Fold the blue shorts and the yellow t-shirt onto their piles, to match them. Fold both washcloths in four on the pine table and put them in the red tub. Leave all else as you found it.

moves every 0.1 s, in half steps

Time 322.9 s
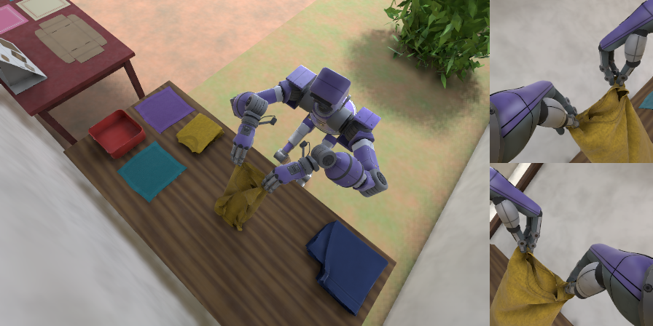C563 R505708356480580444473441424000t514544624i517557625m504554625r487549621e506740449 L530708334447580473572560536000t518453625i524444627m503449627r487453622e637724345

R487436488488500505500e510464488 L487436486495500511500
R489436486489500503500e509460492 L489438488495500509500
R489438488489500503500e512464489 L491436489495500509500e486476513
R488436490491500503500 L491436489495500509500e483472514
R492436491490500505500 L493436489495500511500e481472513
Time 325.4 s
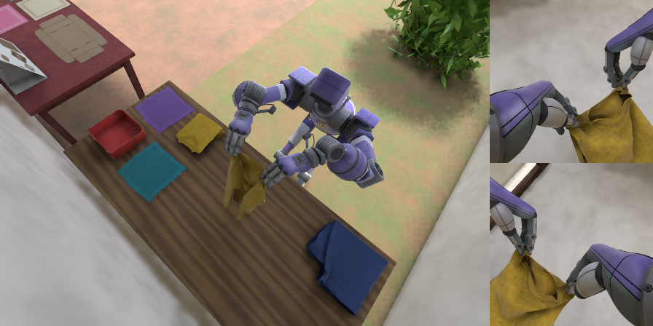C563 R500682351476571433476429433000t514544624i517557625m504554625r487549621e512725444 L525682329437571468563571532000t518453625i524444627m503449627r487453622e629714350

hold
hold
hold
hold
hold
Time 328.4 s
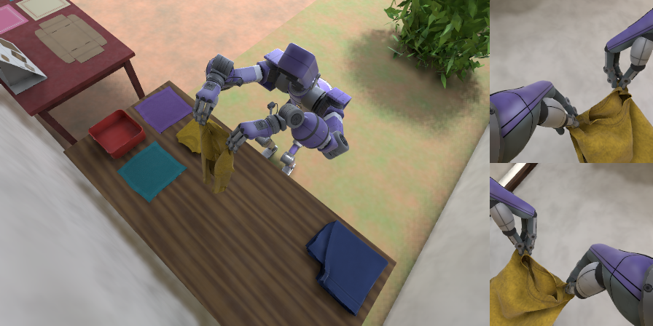C563 R470682383477571433477429433000t514544624i517557625m504554625r487549621e482725475 L495682361437571468563571532000t518453625i524444627m503449627r487453622e601714381

B496461500
B497461501
B497460501
B497460501
B496461500
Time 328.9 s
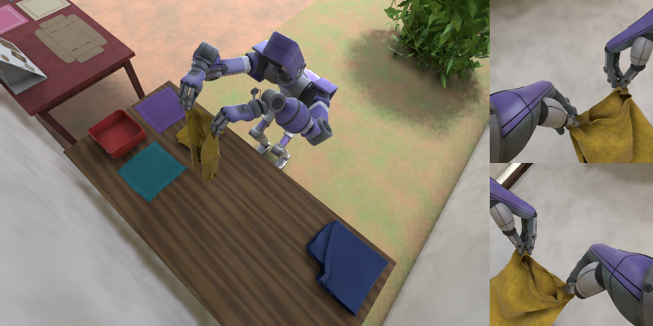C563 R455682399477571433477429433000t514544624i517557625m504554625r487549621e467725490 L481682376437571468563571532000t518453625i524444627m503449627r487453622e586714397

B496462500
B497464501
B497465501
B497465501
B497466500
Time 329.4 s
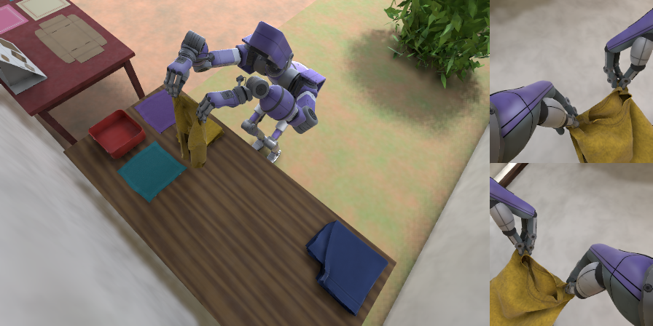C563 R442682413477571433477429433000t514544624i517557625m504554625r487549621e454725504 L467682391437571468563571533000t518453625i524444627m503449627r487453622e572714411

B497468500
B497471501
B497473501
B498475500
B498477500
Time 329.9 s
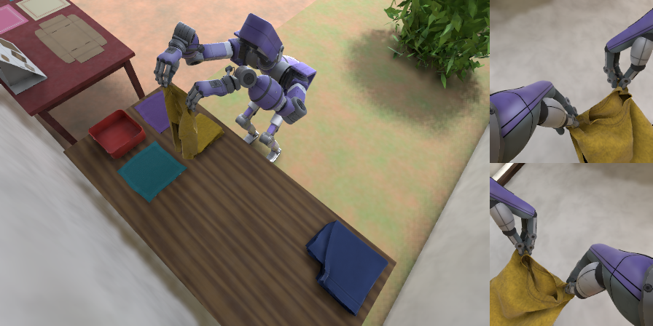C563 R432682424477571433477429433000t514544624i517557625m504554625r487549621e443725516 L457682402437571468563571533000t518453625i524444627m503449627r487453622e562714423

B498479501
B498482501
B499485500
B499488500
B499491500
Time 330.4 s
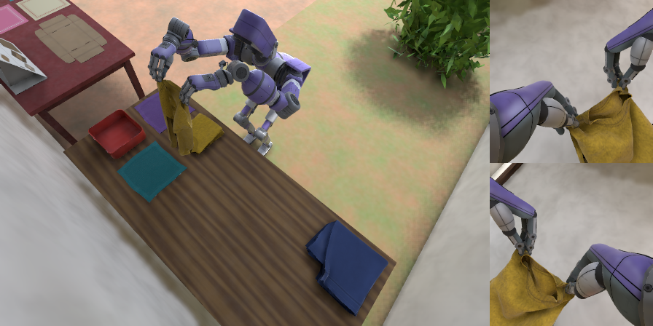C563 R426682430477571433477429433000t514544624i517557625m504554625r487549621e436725522 L451682408437571467563571533000t518453625i524444627m503449627r487453622e555714430

B499494500
hold
hold
hold
hold
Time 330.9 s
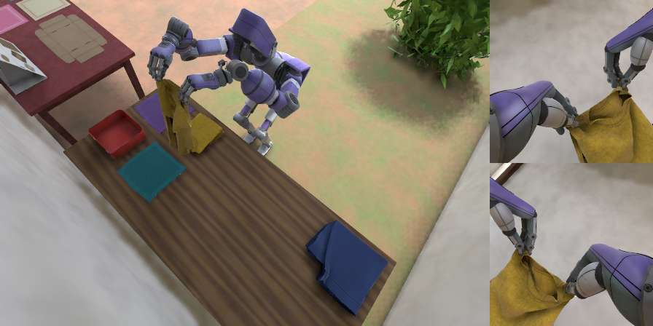C563 R425682430477571433477429433000t514544624i517557625m504554625r487549621e435725523 L451682408437571468563571533000t518453625i524444627m503449627r487453622e554714431

hold
hold
hold
hold
hold
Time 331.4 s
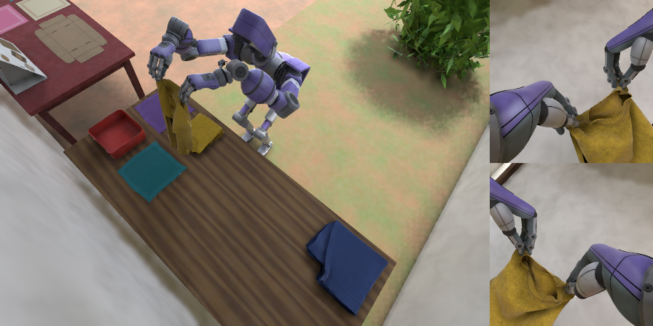C563 R425682430477571433477429433000t514544624i517557625m504554625r487549621e435725523 L451682408437571467563571533000t518453625i524444627m503449627r487453622e554714431

hold
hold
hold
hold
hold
